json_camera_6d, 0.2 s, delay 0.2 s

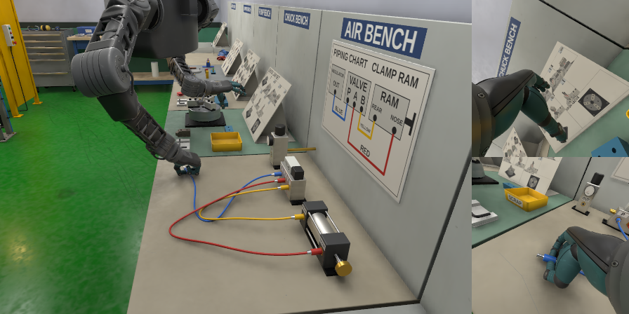R -181 65 1233, -14 72 68, 91 -18 38, 1, tips 17 34 105, 20 57 107, 6 44 71, -10 40 64. L -12 -264 1509, 46 42 78, -83 52 21, 96, tips 15 12 123, 21 -106 124, 4 -106 125, -13 -107 122. Base. Camera 1445, 1 -90 -44
{"right": {"position": [-0.181, 0.065, 1.233], "rotation": [-0.398, -0.672, 0.624, 0.907, -0.184, 0.380], "gripper": 0.001, "thumb": [0.017, 0.034, 0.105], "index": [0.020, 0.057, 0.107], "middle": [0.006, 0.044, 0.071], "ring": [-0.010, 0.040, 0.064]}, "left": {"position": [-0.012, -0.264, 1.509], "rotation": [0.324, 0.742, -0.587, -0.825, 0.525, 0.208], "gripper": 0.096, "thumb": [0.015, 0.012, 0.123], "index": [0.021, -0.106, 0.124], "middle": [0.004, -0.106, 0.125], "ring": [-0.013, -0.107, 0.122]}, "base": [0.000, 0.000, 0.000]}

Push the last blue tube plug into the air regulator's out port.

{"right": {"position": [-0.181, 0.065, 1.233], "rotation": [-0.398, -0.672, 0.624, 0.907, -0.184, 0.380], "gripper": 0.001, "thumb": [0.019, 0.043, 0.102], "index": [0.021, 0.046, 0.102], "middle": [0.006, 0.044, 0.067], "ring": [-0.010, 0.040, 0.059]}, "left": {"position": [-0.012, -0.264, 1.509], "rotation": [0.324, 0.742, -0.587, -0.825, 0.525, 0.208], "gripper": 0.096, "thumb": [0.015, 0.012, 0.123], "index": [0.021, -0.106, 0.124], "middle": [0.004, -0.106, 0.125], "ring": [-0.013, -0.107, 0.122]}, "base": [0.000, 0.000, 0.000]}
